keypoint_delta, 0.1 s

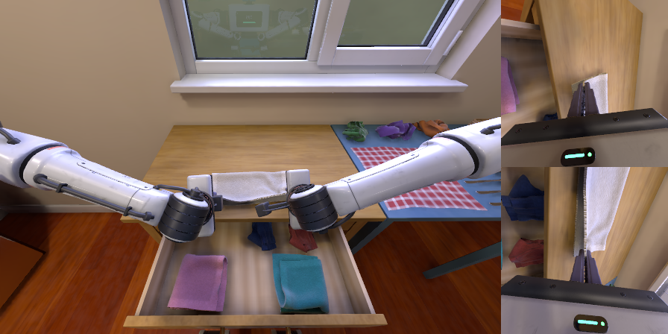R 124 438 328, 8 74 67, -6 -67 74, 3. L -116 438 309, -5 75 66, -7 -67 74, 4. Base. Head 0 45. Camera 1289, 0 71 71, 100 0 0

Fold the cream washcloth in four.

R500500500501510489499489511 L500500500499490511501510489 B500500500
